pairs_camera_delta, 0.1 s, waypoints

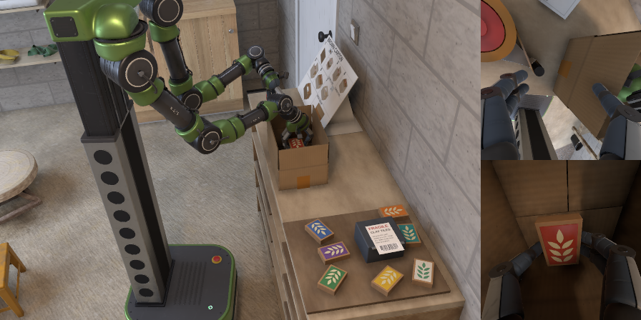R 225 -64 1917, 5 67 74, -99 13 -5, 51, tips 0 -34 145, 12 34 146, -12 34 147. L 165 -214 1956, 36 91 22, 29 11 -95, 99, tips 0 59 145, 12 -58 146, -12 -58 147. Base. Camera 1193, -8 -79 -61

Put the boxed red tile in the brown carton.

R: position x=+1 y=+17 z=+14 rotation rx=+0.2 ry=+0.2 rz=-0.4 grip=-14 thumb thumb_x=+0 thumb_y=+1 thumb_z=+0 index index_x=+0 index_y=+0 index_z=+0 middle middle_x=+0 middle_y=+0 middle_z=+0 | L: position x=-1 y=+0 z=-1 rotation rx=+0.4 ry=+0.4 rz=-0.1 grip=+1 thumb thumb_x=+0 thumb_y=+0 thumb_z=+0 index index_x=+0 index_y=+0 index_z=+1 middle middle_x=+0 middle_y=+0 middle_z=+0 | base forward=+0 left=+0 turn_left=+0.0
